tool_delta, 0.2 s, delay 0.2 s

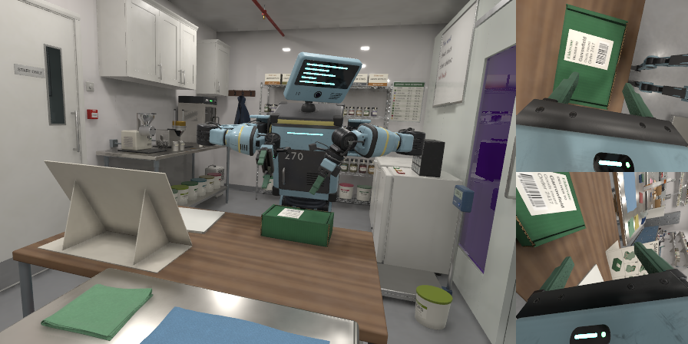R 28 215 1196, -19 52 -83, -17 -85 -49, 110. L 222 250 1133, -41 91 11, 32 3 95, 80. Base. Camera 1280, 1 17 99, 100 -4 0

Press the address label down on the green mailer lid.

R500499500500500500500 L455500445499500500530 B500500500
